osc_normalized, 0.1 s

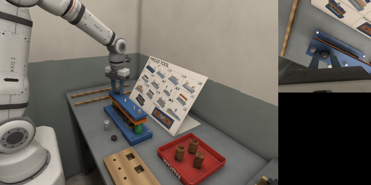R 480 129 143, 1 0 -100, 54 -84 0, 33. Base. Camera 187 -529 490, 48 76 -44, 85 -52 4

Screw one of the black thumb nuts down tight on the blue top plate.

[0.000, 0.000, 0.000, 0.000, 0.000, 0.331, 0.40, 0.000, 0.000, 0.000]
